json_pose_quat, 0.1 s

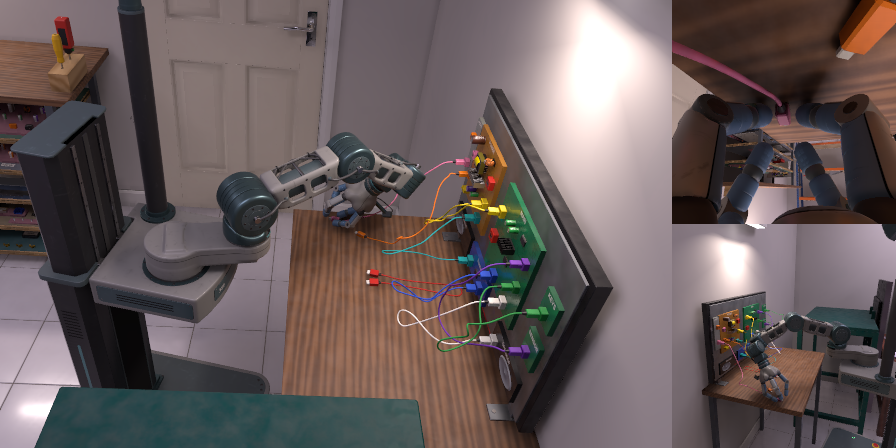R 372 426 30, -62 8 -78, -64 -64 44, 38, tips 0 -28 158, 28 0 158, 0 28 158, -29 0 158. Base. Camera 528 -918 1068, -9 78 -62, 98 18 9
{"arm": {"position": [0.372, 0.426, 0.030], "rotation": [0.104, 0.849, -0.413, -0.312], "gripper": 0.038, "thumb": [0.000, -0.028, 0.158], "index": [0.028, 0.000, 0.158], "middle": [0.000, 0.028, 0.158], "ring": [-0.029, 0.000, 0.158]}, "base": [0.000, 0.000, 0.000]}

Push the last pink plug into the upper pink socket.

{"arm": {"position": [0.375, 0.426, 0.029], "rotation": [0.110, 0.869, -0.381, -0.294], "gripper": 0.037, "thumb": [0.000, -0.029, 0.158], "index": [0.029, 0.000, 0.158]}}
